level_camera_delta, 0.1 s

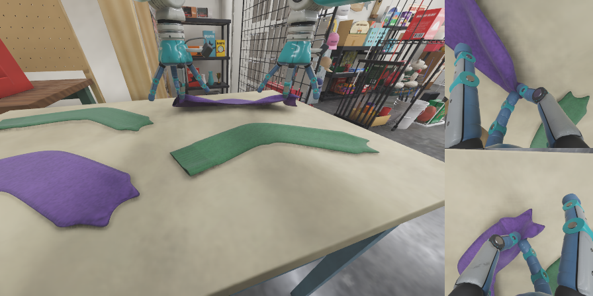R 191 115 458, 0 100 1, -45 1 -89, 0, tips 0 -6 124, 79 0 120, 0 8 124, -79 0 120. L -120 114 442, 0 100 0, 51 0 -86, 0, tips 0 5 124, 83 0 119, 0 -8 124, -80 0 120. Base. Head 0 34. Camera 282, 0 57 82, 100 0 0

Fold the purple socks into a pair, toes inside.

R501453482500500500501t500516490i497500501m500477485r503500501 L501453482500500500500t500484490i501500499m500523486r502500501
